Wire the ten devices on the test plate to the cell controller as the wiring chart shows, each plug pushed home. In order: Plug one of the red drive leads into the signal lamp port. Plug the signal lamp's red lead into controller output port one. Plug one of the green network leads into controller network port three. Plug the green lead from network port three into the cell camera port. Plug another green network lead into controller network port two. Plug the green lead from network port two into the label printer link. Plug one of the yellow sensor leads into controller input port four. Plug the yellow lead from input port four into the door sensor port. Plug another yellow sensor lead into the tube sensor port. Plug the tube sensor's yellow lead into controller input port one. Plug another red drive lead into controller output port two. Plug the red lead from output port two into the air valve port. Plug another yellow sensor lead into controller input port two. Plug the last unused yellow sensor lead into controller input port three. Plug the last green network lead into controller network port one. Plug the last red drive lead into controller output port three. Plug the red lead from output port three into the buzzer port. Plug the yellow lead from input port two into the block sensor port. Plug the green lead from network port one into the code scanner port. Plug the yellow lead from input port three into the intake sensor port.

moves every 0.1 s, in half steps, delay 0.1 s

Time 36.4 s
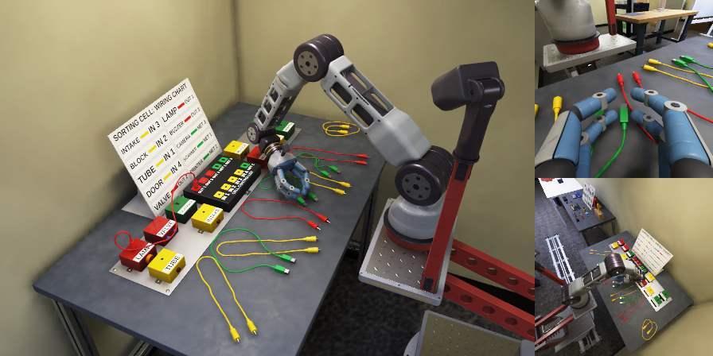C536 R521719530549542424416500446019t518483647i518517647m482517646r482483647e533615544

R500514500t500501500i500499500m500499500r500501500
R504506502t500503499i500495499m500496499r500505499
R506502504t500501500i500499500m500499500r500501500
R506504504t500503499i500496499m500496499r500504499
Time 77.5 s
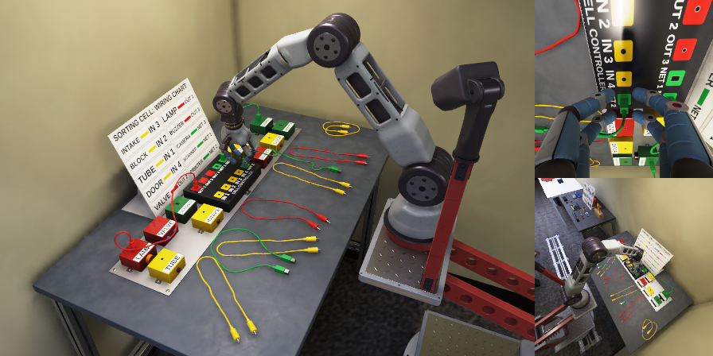C536 R474708562510598518409501543023t518481647i518520647m482520647r482480646e538594517

hold
R500500500t500502500i500498500m500498500r500501500
Rt500505500i500495500m500495500r500504500
hold
Rt500505500i500495500m500495500r500504500
Rt500505500i500495500m500495500r500504500
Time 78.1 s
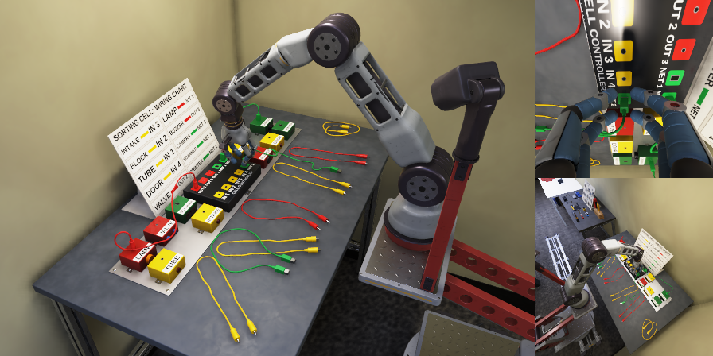C536 R474708562510598518409501542016t518484647i518516647m482516647r482483646e539594517

Rt500505500i500495500m500495500r500504500
Rt500505500i500495500m500495500r500504500
Rt500505500i500495500m500495500r500504500
Rt500505500i500495500m500495500r500504500
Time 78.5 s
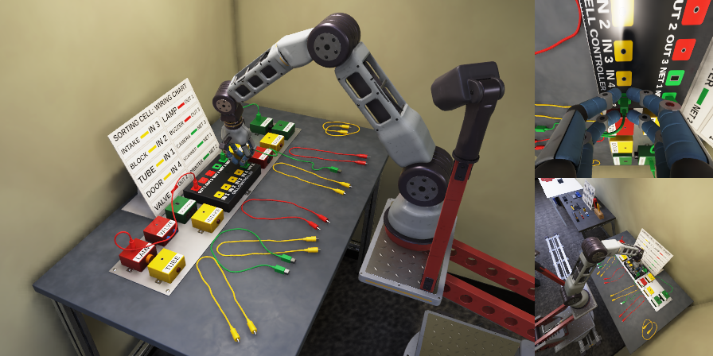C536 R474708562510598518409501542005t518490647i518511647m482511647r482487646e539594517

Rt500504500i500495500m500495500r500504500
Rt500497500i500502500m500502500r500501500
Rr500499500
Rm500503499
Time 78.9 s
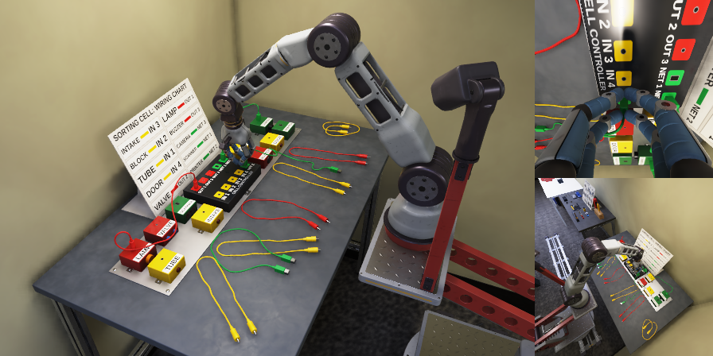C536 R474708562510598518409501542000t518493647i518508647m482508647r482490647e539594517

Rt500498500
hold
R500502500
R500506500
R500508500m500499500
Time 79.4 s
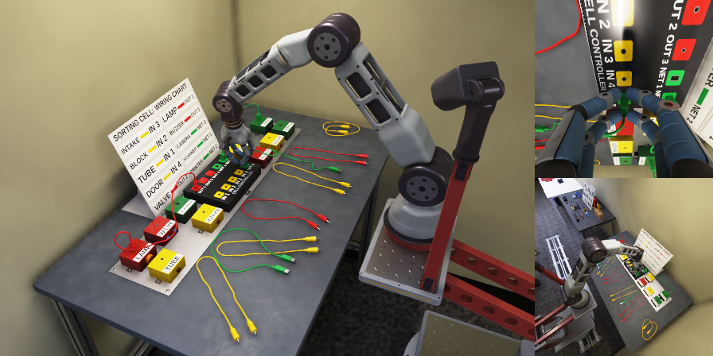C536 R474708562510598518409501542004t518490647i518510647m482511646r482489647e538594517

R500510500
R500510500
R500512500
R500514498r500501500
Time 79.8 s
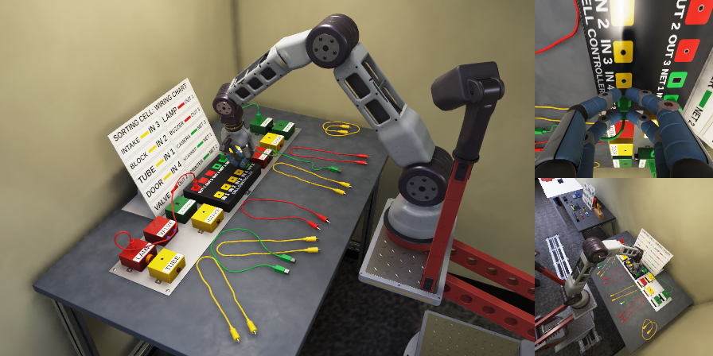C536 R474710562510598519409501542004t518490647i518510647m482510646r482489646e538594518

R500516498
R500518500m500501501
R500522500
R502522500
